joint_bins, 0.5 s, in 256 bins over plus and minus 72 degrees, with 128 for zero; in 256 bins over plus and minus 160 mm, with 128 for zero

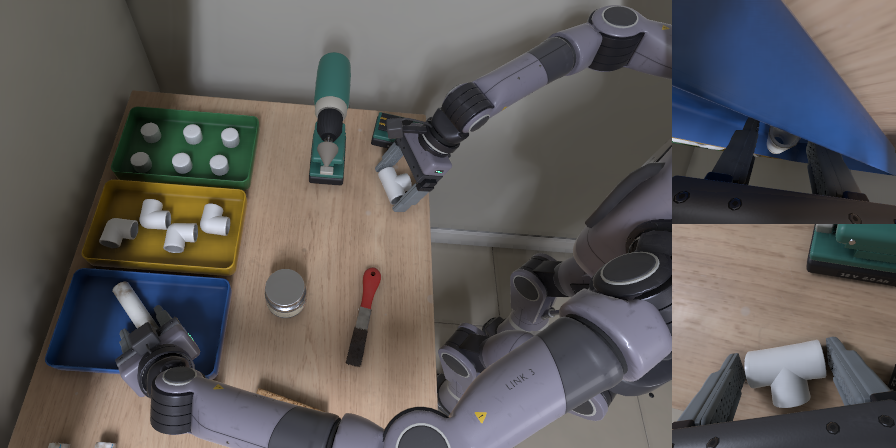R joints 81 -16 -94 65 -104 59 17, 428 214 17, 17 41 -89, 92 -40 -1, 81. L joints 32 77 -40 50 -53 41 124, 490 700 23, 76 -3 -64, 2 100 -2, 48. Torso joints 376. Camera 174 639 757, 31 -35 -88, -66 -75 6

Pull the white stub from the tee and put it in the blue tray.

140 138 137 147 134 139 135 220 108 158 124 153 163 119 122 131 128
